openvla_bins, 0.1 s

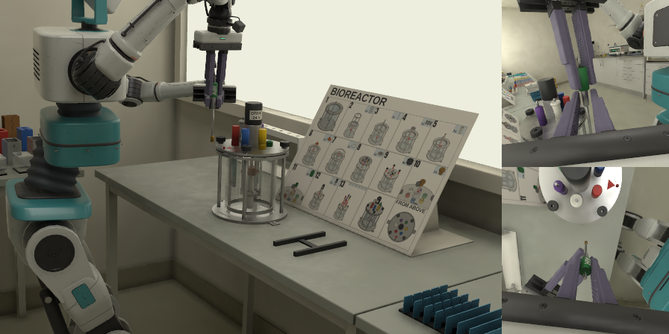R -104 -215 2041, -10 94 33, -84 9 -53, 20. L -106 -183 2053, 2 28 -96, -100 -4 -3, 21. Base. Camera 607, 4 -97 -24

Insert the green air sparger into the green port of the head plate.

128 128 128 128 128 128 0 128 128 128 128 128 128 67 128 128 128
